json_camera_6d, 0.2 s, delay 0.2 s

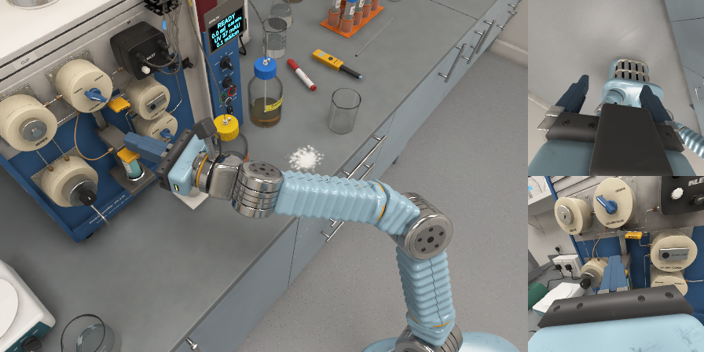R -217 -56 651, -92 -34 17, 38 -76 52, 0. L 41 589 424, 0 56 83, -7 -83 56, 94. Camera 1635, 0 -56 -83
{"right": {"position": [-0.217, -0.056, 0.651], "rotation": [0.051, -0.548, -0.835, 0.379, -0.763, 0.524], "gripper": 0.000}, "left": {"position": [0.041, 0.589, 0.424], "rotation": [-0.997, 0.061, -0.040, -0.073, -0.825, 0.560], "gripper": 0.094}}

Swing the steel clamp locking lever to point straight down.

{"right": {"position": [-0.203, -0.120, 0.630], "rotation": [0.159, -0.500, -0.851, 0.378, -0.766, 0.521], "gripper": 0.000}, "left": {"position": [0.041, 0.588, 0.423], "rotation": [-0.997, 0.060, -0.041, -0.073, -0.825, 0.560], "gripper": 0.094}}
